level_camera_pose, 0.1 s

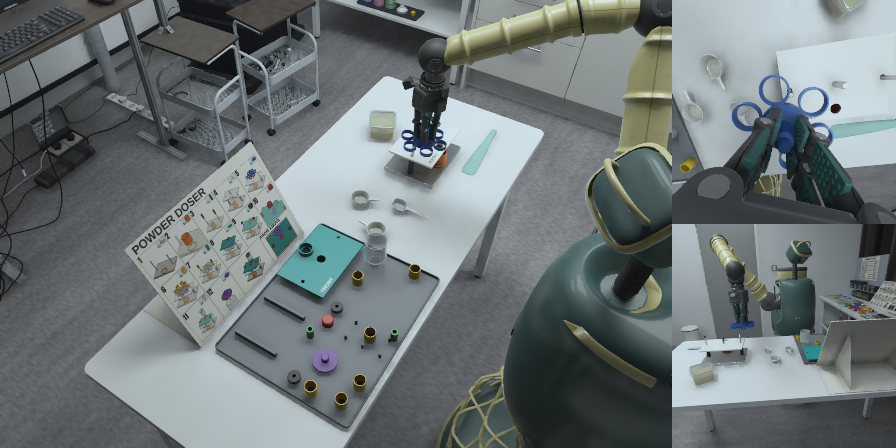R 234 988 1217, -1 100 -1, 84 2 54, 17. Base. Camera 1185, -1 75 67, 100 1 0
R559747554499600499584502554017 B500500500

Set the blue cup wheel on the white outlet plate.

R562747567500600500586500551008
